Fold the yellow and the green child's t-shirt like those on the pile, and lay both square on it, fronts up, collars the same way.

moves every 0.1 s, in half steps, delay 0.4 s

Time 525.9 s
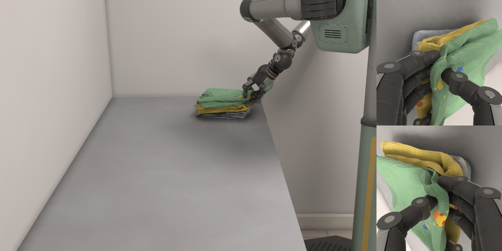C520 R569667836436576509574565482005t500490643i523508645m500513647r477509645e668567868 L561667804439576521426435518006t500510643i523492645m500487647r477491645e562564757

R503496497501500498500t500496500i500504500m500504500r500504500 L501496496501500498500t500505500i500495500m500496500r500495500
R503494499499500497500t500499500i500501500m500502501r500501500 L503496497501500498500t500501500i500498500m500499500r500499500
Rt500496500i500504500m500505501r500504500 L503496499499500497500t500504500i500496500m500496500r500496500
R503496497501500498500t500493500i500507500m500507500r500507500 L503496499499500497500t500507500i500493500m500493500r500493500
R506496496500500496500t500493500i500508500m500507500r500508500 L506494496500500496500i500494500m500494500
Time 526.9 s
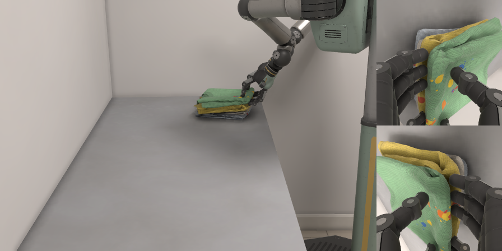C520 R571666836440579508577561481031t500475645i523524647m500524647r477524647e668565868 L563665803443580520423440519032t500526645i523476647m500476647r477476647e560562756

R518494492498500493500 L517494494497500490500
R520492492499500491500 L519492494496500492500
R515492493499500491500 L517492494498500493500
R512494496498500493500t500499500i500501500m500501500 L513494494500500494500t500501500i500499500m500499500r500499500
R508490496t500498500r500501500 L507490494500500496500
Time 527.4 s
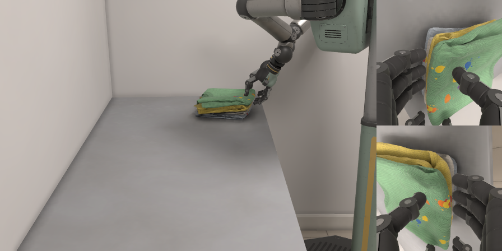C520 R576664835445583507581555480034t500474645i523525647m500525647r477525647e669563869 L567664802449584519419446520034t500526645i523475647m500475647r477475647e558560755

R503484499500500496500t500499500 L500484494500500496500i500499500m500499500e496478499
R499476502500500494500t500497500i500503500m500503500r500503500 L496476494498500495500t500503500i500497500m500497500r500498500e491468497
R496470505500500494500t500499500i500501500m500501500r500501500 L494470493498500493500t500501500i500499500m500499500r500499500e488466491
R493466508499500491500t500496500i500504500m500504500r500504500e491488501 L491466490496500492500t500504500i500496500m500496500r500496500e480464486
R488464510500500489500t500499500i500501500m500501500r500501500e474472501 L485464490497500490500t500501500i500499500m500499500r500499500e478458483
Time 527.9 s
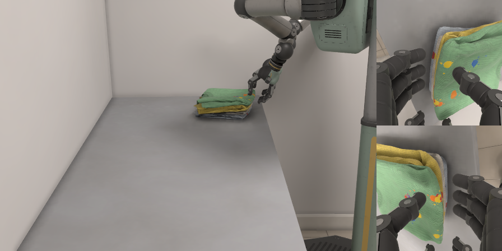C520 R579662834450587506584550479035t500473645i523525647m500526647r477526647e669561869 L571662801454587518416451521035t500527645i523474647m500474647r477474647e556558754

R485466511500502489500t500496500i500504500m500504500r500503500 L479464492497500490500t500504500i500496500m500496500r500496500e474460478
R479462516500502489500t500499500i500501500m500501500r500501500 L474464490495500490500t500501500i500499500m500499500r500499500e475458476
R479466516500500489500t500496500i500504500m500504500r500504500 L474466490495500490500t500504500i500496500m500496500r500496500e474466473
R477468517500500489500t500499500i500501500m500500499r500501500 L473468492497500490500t500501500i500499500m500499500r500499500e473474471
R477472517500500489500t500496500i500504500m500503500r500504500 L471472491497498490500t500505500i500496500m500496500r500496500
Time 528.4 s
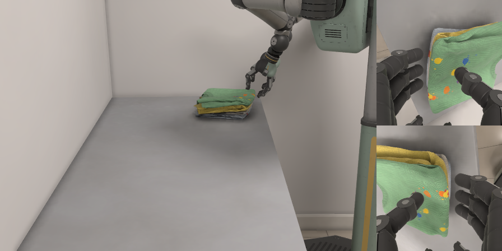C520 R577654837457590505588543479041t500470645i523528647m500529647r477529647e664554869 L568654800460590515412457522041t500530645i523471647m500471647r477471647e550547750

R474472518500500489500t500499500i500501500m500501500r500501500 L465472491497498490500t500502500i500499500m500499500r500499500
R472474517500500489500t500496500i500504500m500504500r500504500 L465474491497500490500t500505500i500496500m500496500r500496500
R472474517500500489500t500499500i500501500m500501500r500501500 L465474491497500490500t500501500i500499500m500499500r500499500
R472474517500500489500t500496500i500504500m500504500r500504500 L465476491497500490500t500504500i500496500m500496500r500496500
R471476519500500489500t500499500i500501500m500501500r500501500 L465476491495500492500t500501500i500499500m500499500r500499500
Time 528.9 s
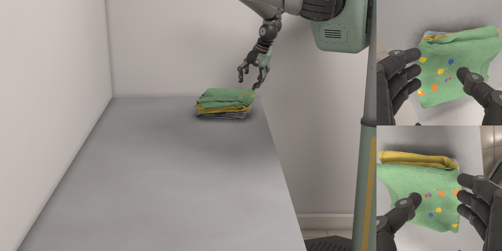C520 R571646842466594504591534478047t500467645i523532647m500532647r477532647e656548868 L560646798468594511409466523048t500534645i523468647m500468647r477468647e542539741

R470478519500500489500t500495500i500504500m500504500r500504500 L464476493495500492500t500505500i500496500m500496500r500496500
R470480519499502491500t500498500i500501500m500501500r500501500 L466478494497500490500t500502500i500499500m500499500r500499500
R470478519499502491500t500496500i500504500m500504500r500504500 L462480492497500490500t500505500i500496500m500496500r500496500
R470478519502500490500t500499500i500501500m500501500r500501500 L463480490497500490500t500501500i500499500m500499500r500499500
R467480520502500490500t500496500i500504500m500504500r500504500 L462480492497498490500t500504500i500496500m500495500r500496500
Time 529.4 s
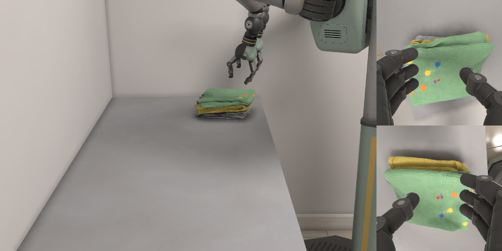C520 R563639848476597503594524477053t500464645i523535647m500535647r477535647e646544866 L550639796477597507406476524054t500537645i523465647m500465647r477465647e537535733

R469482520500500489500t500498500i500501500m500501500r500501500 L462482492497498490500t500501500i500498500m500498500r500498500
R472484517499500491500t500495500i500504500m500504500r500504500 L467484492496500492500t500505500i500495500m500496500r500495500
R476486512500500494500t500498500i500501500m500501500r500501500 L472486494498500495500t500502500i500499500m500499500r500499500
R484488509500500494500t500496500i500504500m500505500r500504500 L479488494498500495500t500505500i500496500m500496500r500496500
R487490506t500493500i500507500m500507500r500507500 L485490494t500507500i500493500m500493500r500493500
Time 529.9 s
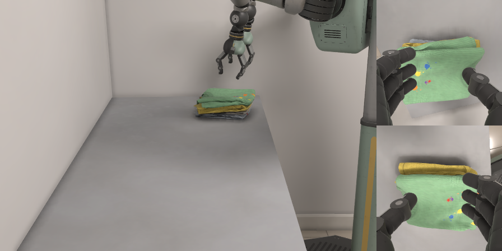C520 R554634854485599502596515476061t500460645i523539647m500538647r477539647e634540861 L540634795486599504404485524063t500541645i523461647m500461647r477461647e533533727

R495494502t500490500i500510500m500510500r500510500 L493494495499500497500t500510500i500490500m500490500r500490500
R500496500t500488500i500511500m500511500r500511500 L499498497t500510500i500490500m500490500r500490500
hold
hold
hold
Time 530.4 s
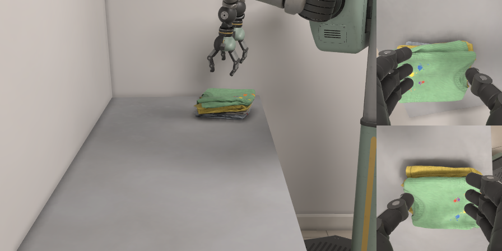C520 R549632857491600501597509476073t500454645i523545647m500545647r477545647e627539858 L534631794491600502403491525075t500547645i523454647m500455647r477454647e532533725

R501500496 L501500496
R501512496e489510494 L501512496t500501500e503510503
R501528496e489526494 L501528496e503526503
R501540498e491542495 L501540498e501542503
R501546498e491550497 L501548498e499550502
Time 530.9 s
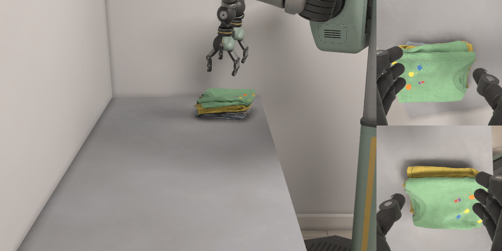C520 R549632857491600502597509476092t500445645i523554647m500554647r477554647e627539858 L534632794492600502403492524090t500555645i523446647m500447647r477447647e532533725

R501548496e491550497 L501548498e499550504
R501536496e493540497 L501536498e501540503
R501524496e493534495 L501524496e502532501
Re493520495 L503510497e502520501
hold
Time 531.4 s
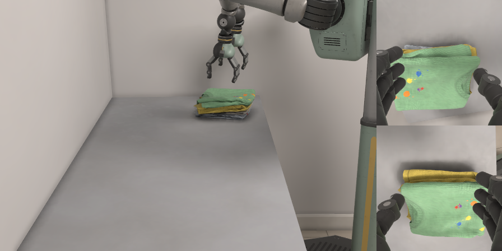C520 R549642857491600502597509476092t500444645i523554647m500554647r477554647e627549857 L534642794492600502403492524091t500555645i523446647m500447647r477446647e532543725

L501498496
hold
hold
R495506502t500501500m500499500 L493506495502502501500
R487512506499496497500t500502500r500499500 L488512491503504499500t500498500i500501500m500501500r500501500
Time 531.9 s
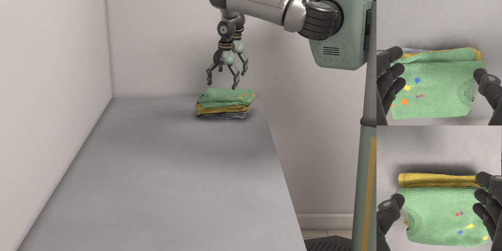C520 R549646857491600502597509476092t500444645i523554647m500554647r477554647e627553857 L534646795492600502403491524091t500555645i523446647m500447647r477446647e532547725

R480520508499494497500t500503500r500500499 L481520487503506497500i500500499m500500499
R477526511498492499500t500507500i500498500m500498500r500498500 L476526485505506498500t500493500i500502500m500502500r500503500
R476530512496492499500t500502500m500497500 L476532485505508498500t500498500
R478534513496492499500t500503500i500496500m500496500r500496500 L480536486503508497500m500501500r500501500
R481538510496492499500i500496500 L481538489505508498500t500496500i500504500m500504500r500502500
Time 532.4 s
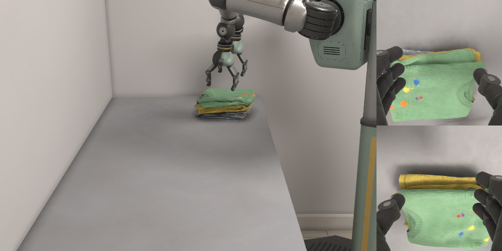C520 R547648859492600501597508478091t500445645i523554647m500553647r477553647e623555855 L532648794492600503404492526090t500555645i523447647m500447647r477447647e531549723

R484538509496492499500t500499500i500500499m500499500r500499500 L483538489505508498500t500500499i500503500m500502500r500503500
R485538505496490499500t500505500i500498500m500497500r500497500 L486538491505510498500t500498500i500504500m500504500r500504500
R488540504498490499500t500500499i500498500r500497500 L489540494506510496500i500501500m500501500r500501500
R490540505497492501500t500503500i500495500m500496500r500496500 L489542494506508496500t500493500i500504500m500504500r500503500
R494544504496492499500t500502500m500495500r500495500 L492544493505508498500t500499500i500502500m500502500
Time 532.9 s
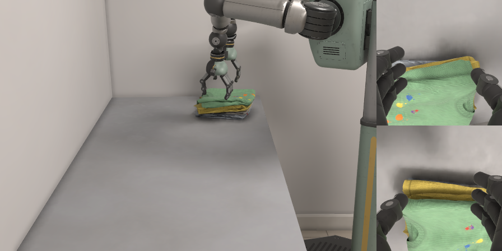C520 R541658862494600496599506485083t500449645i523550647m500550647r477550647e614562850 L526658791495600507406493533083t500550645i523450647m500450647r477449647e527555718

R495544502496492499500t500503500i500496500 L495542496505508498500t500497500i500504500m500505500r500505500
R496542500496492499500t500503500i500495500m500496500r500496500 L497542497503508497500i500505500m500505500r500505500
R500542500496492499500t500503500i500496500 L497542497503508497500t500498500
R501540498498492499500t500503500i500497500m500498500r500498500 L499538497505508498500t500497500i500503500m500503500r500503500
R503532497498494499500t500503500 L501530498505506498500i500502500e500518506
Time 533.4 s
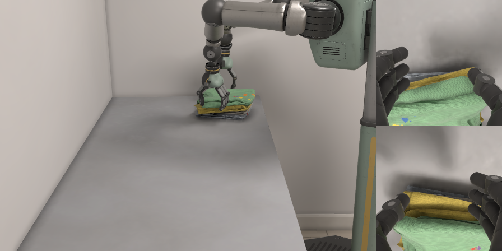C520 R537670864496600492600504494076t500452645i523546647m500545647r477545647e605571841 L523670790500599512409495541076t500547645i523454647m500453647r477453647e525563715

R504520495498496499500t500501500 L501520498503504499500t500501500i500501500m500501500r500501500
R505508498t500505500i500496500m500496500r500496500 L503508499t500496500i500503500m500503500r500503500
Rt500501500i500499500m500499500r500499500 L503502499t500499500i500501500m500501500r500501500
Rt500503500i500499500m500498500r500498500 Lt500497500i500501500m500501500r500501500
Rt500500499i500501500m500501500r500501500 Lt500499500i500499500m500499500r500499500
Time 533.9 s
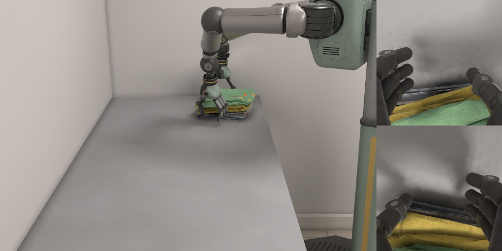C520 R536681865498599488600502501069t500455645i523542647m500542647r477542647e599583831 L522681789504599515412496547069t500545645i523458647m500458647r477458647e525568716

L503498499
hold
R508496496
R510496495 L502498501
Rt500500501
R508496496
L503498499
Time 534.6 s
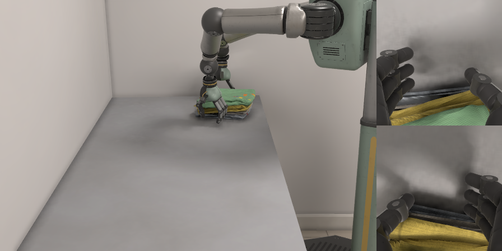C520 R536682865498599488600502501065t500457644i523540647m500540647r477541647e599583831 L522682789504599515412496547066t500543645i523459647m500459647r477459647e525568716

hold
L498498499
R507496494 L487498500498498499500
R508494495 L478498501497494501500
L470496501496492500500
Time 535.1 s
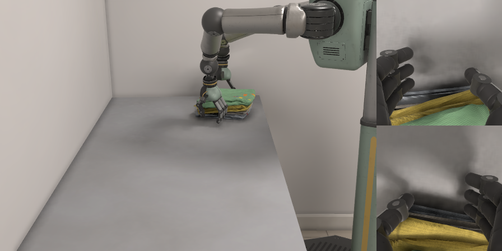C520 R537682865498599488600502501066t500457645i523540647m500540647r477541647e600582832 L522682790504599515412496547066t500543645i523459647m500459647r477459647e526568716

R508494495 L463496501494490500500
R510492495 L461498502494488500500
R510492495 L463498501493488502500
R508492495 L463496501495490502500
R508492495 L461496502496490500500
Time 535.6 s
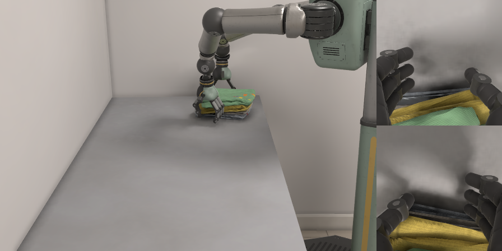C520 R537681864498599488600502501066t500457645i523540647m500540647r477541647e600581833 L516681790503599513410497543066t500543645i523459647m500459647r477459647e527569719

R508492495 L461498502494488500500
R508494495 L465498502493490502500
R508496495 L472498500495492502500
R508496495 L483498500497494501500
R507496494 L494498500
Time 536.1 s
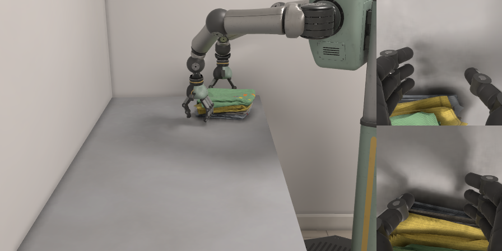C520 R538680864498599488600503501066t500457645i523540647m500540647r477541647e602579836 L505681792502600507406499533066t500543645i523459647m500459647r477459647e531572727

R505496493 L499496502
R503498491 L504496506
R504498489 L504498506
R503498491 L506498507
R503496493 L506498507
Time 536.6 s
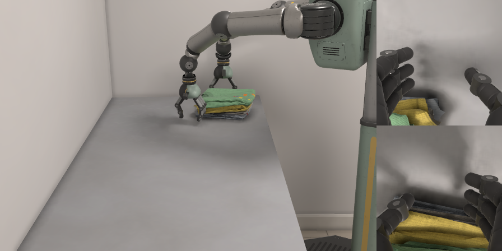C520 R538679864498599488600502501066t500457645i523540647m500540647r477541647e603578838 L499681793501600504404500528066t500543645i523459647m500459647r477459647e535574732

R504496489 L504498508
R504496489 L504498506
R502498490 L506498507
R502498490 L506498507
R502498488 L506498507
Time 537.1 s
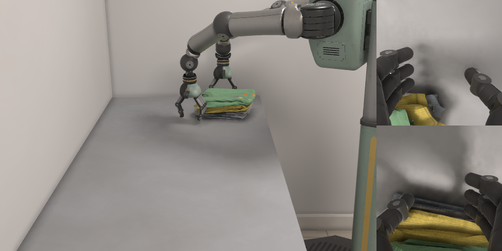C520 R538679862498599488600502501066t500457645i523540647m500540647r477541647e603577838 L500681795501600504404500528066t500543645i523459647m500459647r477459647e537575735

R504496489 L506498507
R504496489 L506498507
R502498490t500500499 L506498507
R502498490 L505498504
R502498488 L503498503
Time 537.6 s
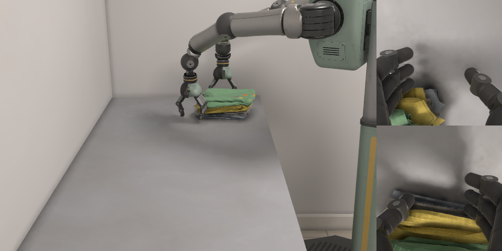C520 R538680860498599488600502501066t500457645i523540647m500540647r477541647e603577838 L500681798501600504404500528066t500543645i523459647m500459647r477459647e540576738

L506498502
L507496503r500501500
R502496490
hold
R502496490499496502500t500498501
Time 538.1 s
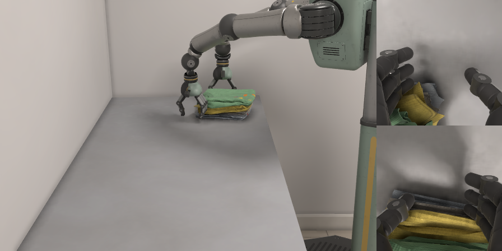C520 R537680859498599489600502500065t500458644i523540647m500540647r477541647e604577839 L501681801501600503404500528066t500543645i523459647m500459647r477458647e542578741

Rt500497501
Lr500502500
hold
Rt500497500
hold
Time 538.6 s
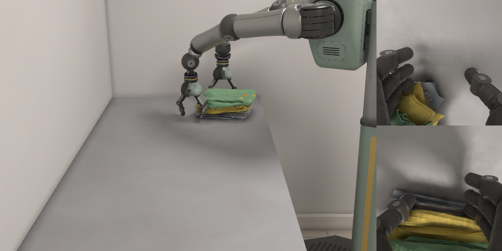C520 R538679859497599489600503500064t500459645i523540647m500540647r477541647e604577839 L501681801501600503404500529066t500543645i523459647m500459647r477458647e543578741

Rt500496500
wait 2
Lr500501499
Rt500496500
L504496495
R502496494 L504496489r500501500
R503496499 L503494482
R505494504 L499492478
R506494507 L496492475
R505494508t500501500 L499494474r500499501
R505496508t500502500 L500496477
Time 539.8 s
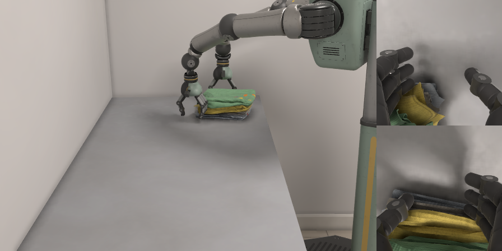C520 R537679859497599488600503501067t500456645i523540647m500540647r477541647e604577839 L501681800501600504404500529066t500543645i523459647m500459647r477460646e540576739

R506496507t500501500i500502500m500502500r500502500 L499494478r500499500
R506492502 L502488484t500501500i500499500m500499500r500499500
R505484498502502501500r500501500 L503480491
R505474498502504501500t500498500i500503500m500503500r500503500 L507472494t500503500i500496500m500496500r500496500
R507468498502504501500t500501500i500501500m500501500r500501500 L507464494499498502500t500501500i500499500m500499500r500499500
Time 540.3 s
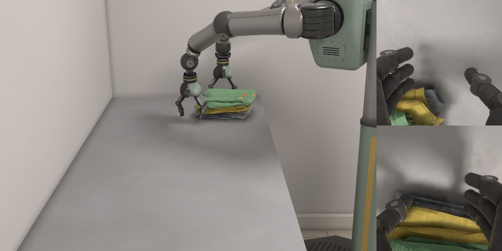C520 R538679862497599488600503502067t500456645i523540647m500541647r477541647e603577838 L500680795501600504404499528066t500543645i523459647m500459647r477459647e535573733

R508462496503506499500t500497500i500504500m500504500r500504500 L511456493t500503500i500497500m500497500r500497500
R507456494504506500500t500499500i500501500m500501500r500501500 L515448495499498502500t500501500i500499500m500499500r500499500
R507454494504506501500t500496500i500503500m500503500r500503500 L515446495t500504500i500496500m500496500r500496500
R507452494502506501500i500501500m500500499r500501500 L519446494i500499500m500499500r500499500
R508454496502506501500t500496500i500504500m500503500r500503500 L521448495499498502500t500504500i500497500m500497500r500497500
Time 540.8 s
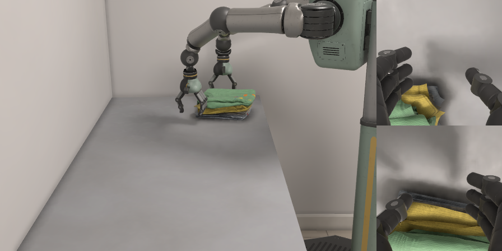C520 R538673862497599490600503499070t500455645i523543647m500543647r477543647e606571842 L501673793500600504404499527070t500544645i523457647m500457647r477457647e532567729

R508454495502506501500i500501500m500501500r500501500 L525448496i500499500m500499500r500499500
R509454493504508501500t500497500i500503500m500504500r500504500 L527450497499500502500t500503500i500496500m500496500r500496500
R509454493504508500500i500500499m500501500r500501500 L529450498t500503500i500499500m500499500r500499500
R509454493503506499500t500498500i500503500m500504500r500503500 L532452501499498502500i500496500m500497500r500496500
R510454491502506501500t500497500i500501500m500500501r500499500 L532454499t500503500i500499500m500500499r500499500
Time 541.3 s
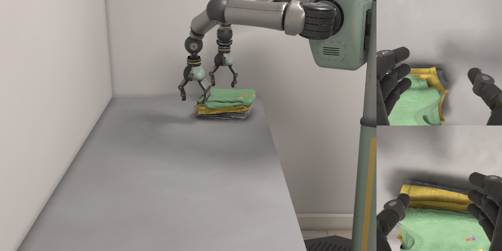C520 R539661862495600493600504493077t500451645i523547647m500546646r477546647e611563847 L505659792498600503403497526077t500548645i523454647m500454647r477454647e530557724

R510456491502506501500i500504500m500503500r500503500 L534456500i500496500m500496500r500497500e507470503
R511454489504506501500t500497500i500501500m500499500r500501500 L536456501497498501500t500503500i500500499m500499500r500500499
R512454490504506501500i500503500m500503500r500504500 L540460502i500497500m500496500r500497500
R512456490502506501500t500498500i500499500m500501500r500501500e508470501 L542460503499498502500t500503500i500500499m500501500r500499500
R513458488503506499500i500503500m500504500r500503500e506462496 L540462502i500497500m500497500r500496500e511470504
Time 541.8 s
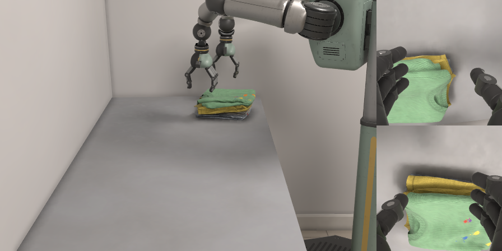C520 R541649860494600496599505487083t500448645i523549647m500549647r477548647e616556851 L513646793496600503403496525083t500552645i523451647m500452646r477451647e530548721

R514456486504506500500t500498500i500501500m500501500r500500499e507458494 L540464502t500503500i500499500m500499500r500499500e514466507
R516460487502506501500t500498500i500504500m500503500r500503500e508466496 L540468502499500502500i500496500m500496500r500497500e515472510
R514464486502506501500t500497500i500501500m500501500r500501500 L537470503i500499500m500499500r500499500e515474510
R513472488i500503500m500503500r500504500 L532478501499498502500i500497500m500497500r500497500e514480509
R510478491502502501500t500495500i500506500m500506500r500506500 L523482500t500505499i500494500m500494500r500494500e510486508
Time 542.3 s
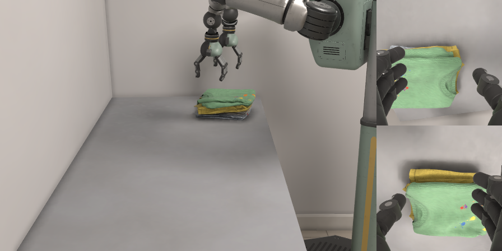C520 R543637858494600499598506481088t500446645i523551647m500552647r477552647e621546852 L523635794495600502403494524089t500555645i523448646m500448647r477448647e532540722

R507488494t500492500i500509500m500509500r500509500 L515490499t500508499i500491500m500491500r500491500
Rt500489500i500511500m500511500r500510500 L507494498t500511500i500489500m500489500r500489500
Rt500491500i500511500m500511500r500511500 Lt500511500i500490500m500489500r500489500
Rt500489500i500511500m500509500 Lt500511500i500489500m500489500r500489500
R501496496t500491499m500508499r500507500 Lt500507501i500492500m500492500
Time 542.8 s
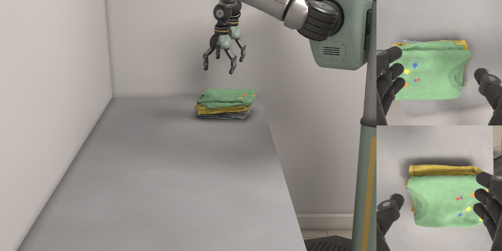C520 R547629856493600502597507478097t500442645i523557647m500557647r477557647e624541853 L531629795493600502403493523098t500558645i523443647m500443647r477443647e535534723

Ri500504500r500506500 Lr500496500
Rr500504500 Lt500503500
R497498497t500498500m500501500
L500500496
hold
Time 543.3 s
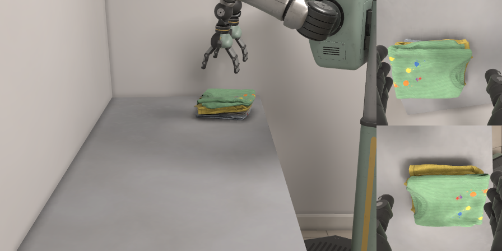C520 R546629855493600501597507478126t500427645i523573647m500572647r477572647e624541853 L532629795493600502403493523126t500573645i523426646m500426647r477427647e535534723

L501498496
hold
R503498497500502500500 L501498496
R506502489 L503506493t500496502i500502501m500502501r500502501
R510506478501500503500 L504516489503502499500t500499500i500502500m500502500r500502500
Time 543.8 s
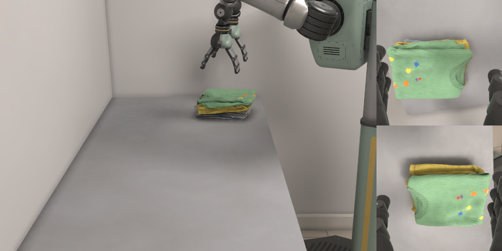C520 R546629855493600501597507478126t500424645i523574647m500574646r477574647e624541852 L531629795493600502403493523126t500576645i523426647m500426647r477426647e535534723

R514510467500500504500 L504526484503504497500t500499500i500501500m500501500r500501500
R518514458500500504500 L503532480503504497500t500496501i500502500m500502500r500502500
R521520455502500507500 L505538481503504497500t500501499i500501499m500500499r500500499
R523524451502500507500 L505542481504504495500t500498499i500504500m500503500r500503500
R523526451502502507500 L506544485504506495500t500498499i500504500m500504500r500504500
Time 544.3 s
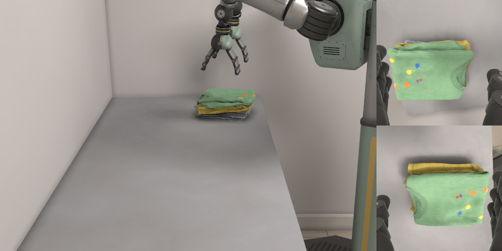C520 R547630853492600502597508477126t500424645i523574647m500574646r477574647e626542854 L532631794494600503403493524126t500574646i523428647m500428647r477428647e533536721

R522528453502502507500 L504546484505506498500t500497499i500505500m500504500r500504500
R521530455502500507500 L503546486505504498500t500496500i500504500m500504500r500504500
R521530456500500506500 L502544488504504495500t500495500i500504500m500503500r500504500
R520534458500500506500 L503546491504506495500i500504500m500503500r500504500
R517538459502500505500 L503546493505506498500t500496499i500504499m500505499r500503499e493530497
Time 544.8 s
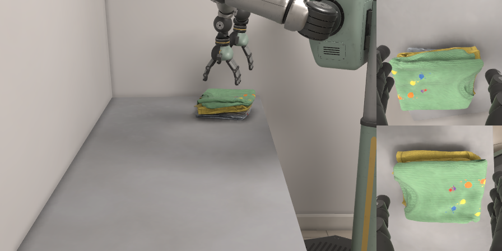C520 R552637840486599504596515476126t500424645i523574647m500574646r477574647e631545858 L533643789498600506404496528121t500571645i523433647m500432647r477432647e529543716

R516540463502500505500 L502546494505504498500i500504499m500503499r500503499e494526498
R514544467502500507500 L502546494504504495500t500496500i500504500m500503500r500504500
R512548473502500507500e495528502 L501546496504506495500t500496500i500505500m500505500r500505500
R509548476502500507500e490524498 L503544499505506498500t500495500i500506500r500505500
R507548481502500507500 L501544498505504498500t500495500i500505500m500504500r500505500
